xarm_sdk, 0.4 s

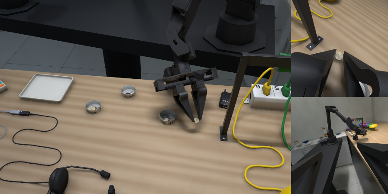R 325 -196 228, -17 99 -4, 99 17 -1, 66. L 497 418 43, 62 44 -65, 58 -82 -1, 15. Camera 933 457 510, -68 -25 -69, -33 94 -2
right.set_servo_cartesian([324.6, -196.3, 228.1, -160.1, -87.5, 79.8])
right.set_gripper_position(850)
left.set_servo_cartesian([496.9, 418.3, 43.2, -179.5, -49.6, 35.1])
left.set_gripper_position(188)

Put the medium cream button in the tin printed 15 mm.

right.set_servo_cartesian([324.6, -196.4, 228.1, -157.2, -87.6, 76.8])
left.set_servo_cartesian([472.4, 346.0, 49.1, -179.8, -50.4, 20.8])
left.set_gripper_position(182)
